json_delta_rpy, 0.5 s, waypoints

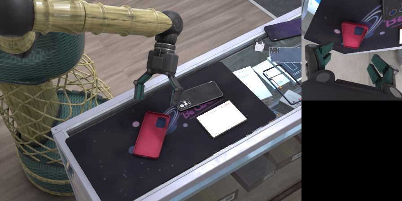R 604 -403 1048, -2 -76 -65, 99 -11 10, 103. Camera 865 -1273 2146, -19 61 -77, 97 24 -6

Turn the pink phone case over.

{"arm": {"position": {"x": -4.8, "y": -8.4, "z": -9.3}, "rotation": {"roll": -5.4, "pitch": 6.3, "yaw": 3.7}}}
